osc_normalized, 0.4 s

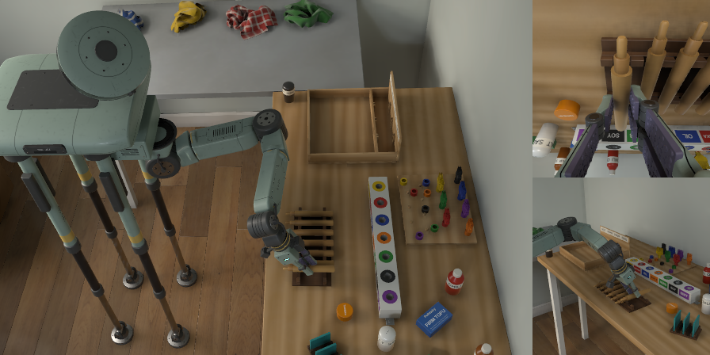R 688 -327 72, 48 -1 -88, 0 100 -1, 19. Base. Camera 718 -1300 1680, -8 63 -77, 100 4 -7

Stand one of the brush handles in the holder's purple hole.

[0.168, -0.053, 0.149, -0.225, 0.216, 0.230, 0.83, 0.000, 0.000, 0.000]
